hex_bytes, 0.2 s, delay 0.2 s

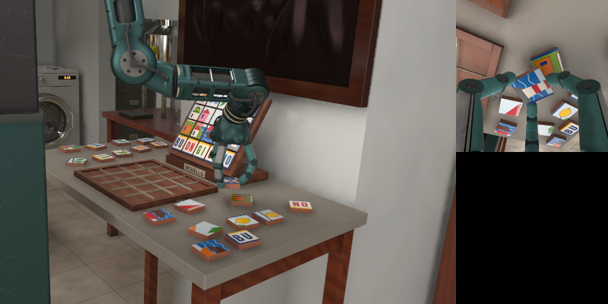R 22 333 1056, 1 100 -3, 58 -3 -81, 55, tips 0 -37 152, 28 16 151, -33 19 152. Base. Camera 1195, 2 24 97, 100 -6 0

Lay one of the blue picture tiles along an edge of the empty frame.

65E65A8147D67EB5D0BA7800800800800800800800800800800800800
